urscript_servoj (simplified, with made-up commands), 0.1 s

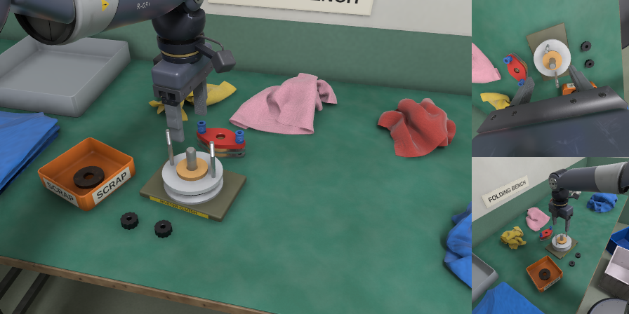R joints 9 37 64 0 78 -91, 574 -83 154, 0 -1 -100, -99 14 0, 72. Torso joints 413. Camera 37 -313 559, 74 21 -64, 27 -96 0
servoj([0.1565, 0.6523, 1.1248, -0.0081, 1.3603, -1.5856])
rq_move(87)
set_torso([0.413])

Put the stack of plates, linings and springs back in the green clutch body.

servoj([0.1552, 0.7459, 0.9500, -0.0082, 1.4446, -1.5817])
